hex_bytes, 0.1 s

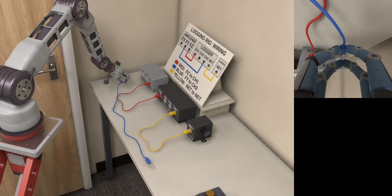R -129 1028 1671, 44 74 51, -75 -1 66, 8, tips 18 -11 146, 18 13 146, -18 4 145, -18 -5 146. Base. Camera 1098, 0 57 82, 100 0 0

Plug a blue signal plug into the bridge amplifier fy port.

7A57A084E8C58018E2FFF800800800800800800800800800800800800800800800
